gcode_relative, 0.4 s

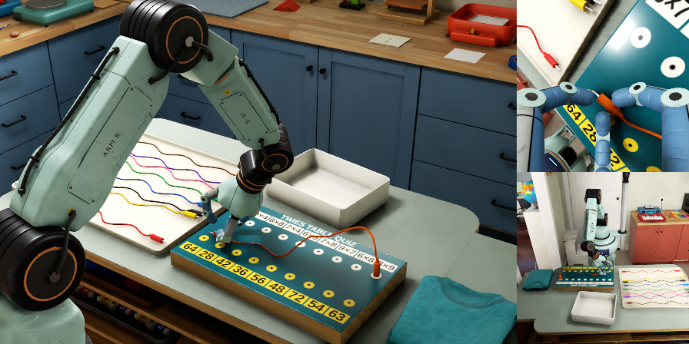R 440 36 860, -5 50 -86, 9 -86 -50, 24, tips 0 -20 133, 17 10 132, -17 10 132. Base. Camera -496 -724 1669, 71 50 -49, 57 -82 -2

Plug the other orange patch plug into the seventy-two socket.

G91 G1 X-4.4 Y-2.5 Z-2.2 A0.0 B0.0 C0.5 S23.8
